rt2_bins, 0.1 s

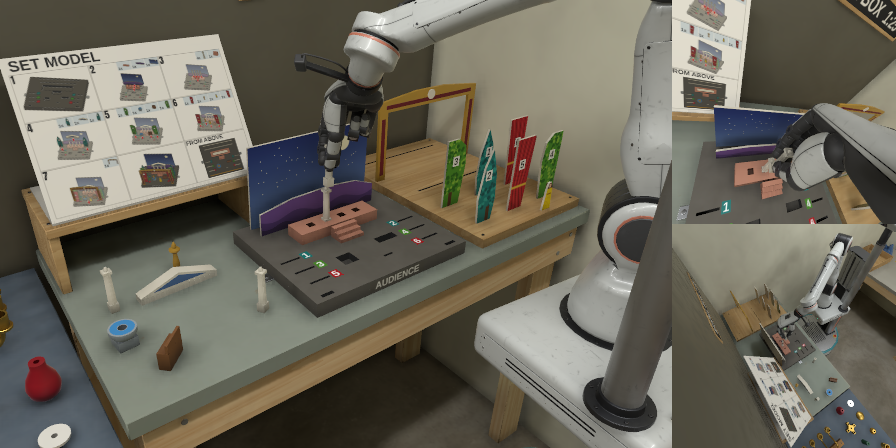R 577 235 1003, 7 16 -98, 89 -45 -1, 2, tips 22 53 176, 34 76 178, 8 77 177, -14 60 79, -31 60 72. Base. Camera -344 761 1436, 76 -44 -48, -50 -86 1

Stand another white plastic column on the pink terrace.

0 133 119 115 127 130 132 255 128 128 128 128 128 128 128 128 128 128 128 128 128 128 128 128 128 128
